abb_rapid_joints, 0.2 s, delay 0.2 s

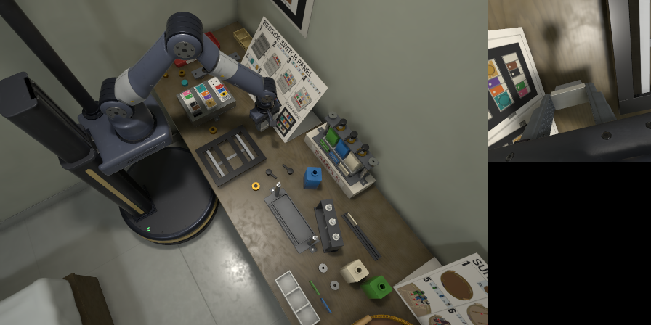R joints 27 54 79 1 47 59, 509 -226 62, 0 1 -100, -100 -7 0, 44. Torso joints 540. Base. Camera 132 -761 1122, 19 37 -91, 86 -51 -3
MoveAbsJ [26.9,53.5,79.1,0.5,47.4,58.8], vmax, fine, tool0;
g_MoveTo 43.8;
Set_torso [539.7];
Set_base [0.0,0.0,0.0];

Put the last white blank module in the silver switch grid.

MoveAbsJ [24.9,41.2,90.2,0.4,48.5,61.5], vmax, fine, tool0;
g_MoveTo 34.1;
